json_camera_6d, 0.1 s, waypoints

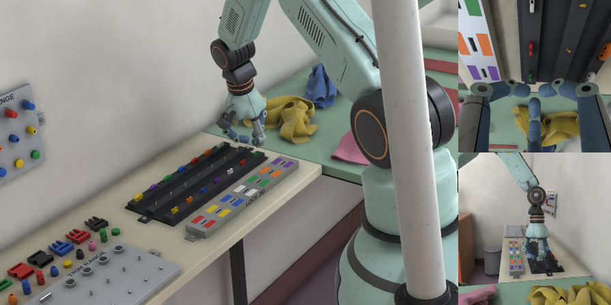R 56 -27 1787, 19 78 60, -45 -48 76, 14, tips 0 -15 132, 13 7 132, -13 7 133. Base. Camera 855, -7 -88 -46
{"arm": {"position": [0.056, -0.027, 1.787], "rotation": [-0.875, 0.412, -0.254, -0.445, -0.479, 0.757], "gripper": 0.014, "thumb": [0.000, -0.015, 0.132], "index": [0.013, 0.007, 0.132], "middle": [-0.013, 0.007, 0.133]}, "base": [0.000, 0.000, 0.000]}

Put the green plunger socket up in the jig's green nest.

{"arm": {"position": [0.061, -0.018, 1.792], "rotation": [-0.875, 0.412, -0.255, -0.446, -0.479, 0.756], "gripper": 0.014, "thumb": [0.000, -0.015, 0.132], "index": [0.013, 0.007, 0.132], "middle": [-0.013, 0.007, 0.132]}, "base": [-0.001, 0.000, 0.000]}
